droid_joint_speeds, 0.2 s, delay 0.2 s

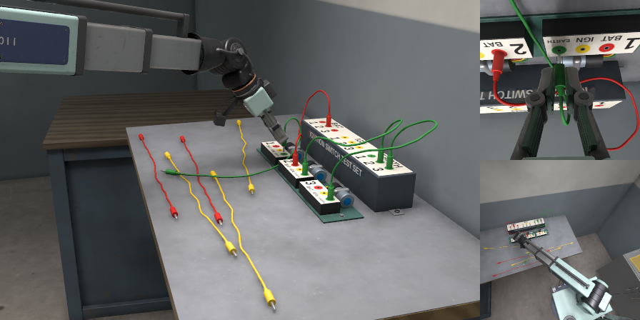R joints -31 79 118 112 -21 -51 41, 760 351 77, 56 1 -83, 0 100 1, 11. Torso joints 703. Base. Camera 343 -805 478, 25 90 -35, 96 -27 0

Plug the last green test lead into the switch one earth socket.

[0.01, -0.04, 0.003, 0.003, 0.01, 0.06, 0.01, 1.00, 0.000, 0.000, 0.000, 0.00]
